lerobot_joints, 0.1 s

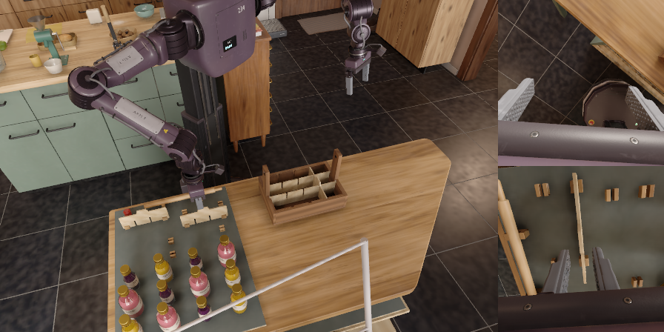R joints 87 92 -124 116 -56 -15 -125, 288 -406 121, 0 0 -100, 81 -58 0, 26. L joints 115 65 -123 111 -70 -1 -47, 473 312 283, 17 0 -99, -3 -100 0, 110. Torso joints 893. Base. Camera 947 -859 1070, -48 52 -71, 77 64 -5
{"right_j1.pos": 86.8, "right_j2.pos": 91.7, "right_j3.pos": -123.7, "right_j4.pos": 116.1, "right_j5.pos": -55.8, "right_j6.pos": -15.2, "right_j7.pos": -124.9, "right_grip.pos": 24, "left_j1.pos": 115.2, "left_j2.pos": 64.7, "left_j3.pos": -123.0, "left_j4.pos": 111.3, "left_j5.pos": -69.7, "left_j6.pos": -0.6, "left_j7.pos": -47.4, "left_grip.pos": 100, "t1.pos": 893.5, "forward.pos": 0.0, "left.pos": 0.0, "turn_left.pos": 0.0}

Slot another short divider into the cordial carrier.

{"right_j1.pos": 85.3, "right_j2.pos": 89.6, "right_j3.pos": -124.7, "right_j4.pos": 114.7, "right_j5.pos": -53.1, "right_j6.pos": -15.3, "right_j7.pos": -124.6, "right_grip.pos": 24, "left_j1.pos": 115.2, "left_j2.pos": 64.6, "left_j3.pos": -123.0, "left_j4.pos": 111.1, "left_j5.pos": -69.7, "left_j6.pos": -0.5, "left_j7.pos": -47.4, "left_grip.pos": 100, "t1.pos": 893.4, "forward.pos": 0.0, "left.pos": 0.1, "turn_left.pos": 0.0}
